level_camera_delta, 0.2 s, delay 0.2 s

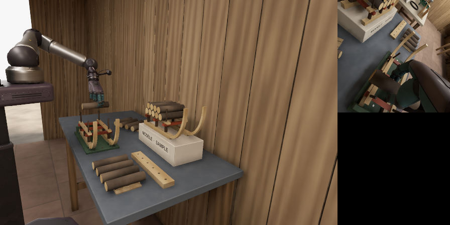R -403 267 1190, -11 99 13, 56 17 -81, 30, tips 15 24 124, 24 69 125, 7 70 125, -10 42 56, -22 42 51. Base. Camera 465, 1 24 97, 100 -4 0

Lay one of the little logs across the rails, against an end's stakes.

R476511490500503501485t502521493i499488497m499488496r500500500l501500500
